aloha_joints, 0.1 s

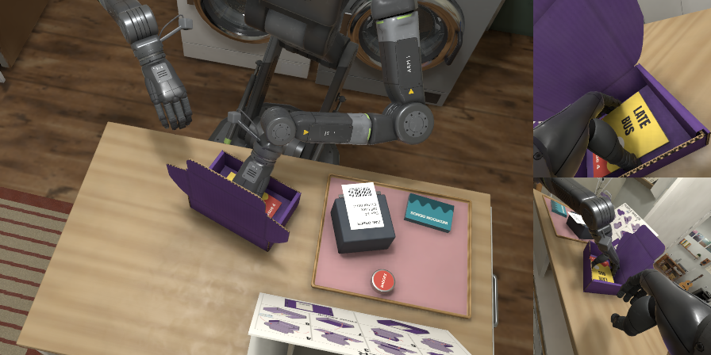R joints 36 44 -42 123 60 -59 0, 411 -78 961, 14 22 -97, 53 81 26, 30, tips 15 24 124, 21 69 125, 4 69 125, -12 70 122, -28 72 109. L joints 37 34 -57 108 17 -73 57, 482 119 839, 7 -4 -100, -100 7 -7, 96, tips 15 12 123, 21 -106 124, 4 -105 125, -13 -105 122, -27 -99 105. Torso joints 333. Base. Camera 985 388 1988, -45 -18 -87, -46 89 5
[0.653, 0.601, -0.998, 1.883, 0.288, -1.269, 0.990, 1.00, 0.015, 0.012, 0.123, 0.021, -0.106, 0.124, 0.004, -0.105, 0.125, -0.013, -0.105, 0.122, -0.027, -0.099, 0.105, 0.634, 0.773, -0.731, 2.145, 1.051, -1.030, -0.001, 0.31, 0.015, 0.024, 0.124, 0.021, 0.069, 0.125, 0.004, 0.069, 0.125, -0.012, 0.070, 0.122, -0.028, 0.072, 0.109, 0.333, 0.000, 0.000, 0.000]

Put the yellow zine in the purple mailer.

[0.656, 0.601, -0.996, 1.878, 0.299, -1.271, 0.985, 0.91, 0.015, -0.002, 0.126, 0.020, -0.100, 0.126, 0.005, -0.099, 0.126, -0.013, -0.102, 0.122, -0.028, -0.100, 0.104, 0.634, 0.773, -0.731, 2.144, 1.051, -1.029, -0.001, 0.31, 0.015, 0.025, 0.124, 0.021, 0.069, 0.125, 0.004, 0.069, 0.125, -0.012, 0.070, 0.122, -0.028, 0.072, 0.109, 0.333, 0.000, 0.000, 0.000]
